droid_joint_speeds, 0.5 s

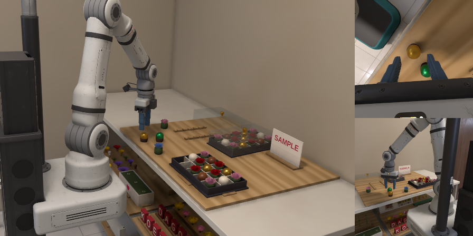R joints -36 7 129 0 44 82, 360 219 865, 1 0 -100, 71 70 0, 50. Torso joints 362. Base. Camera -265 -1177 1404, 46 83 -31, 88 -47 6

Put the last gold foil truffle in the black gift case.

[0.00, 0.11, 0.07, 0.00, -0.18, 0.00, 0.54, 0.000, 0.000, 0.000, 0.000]
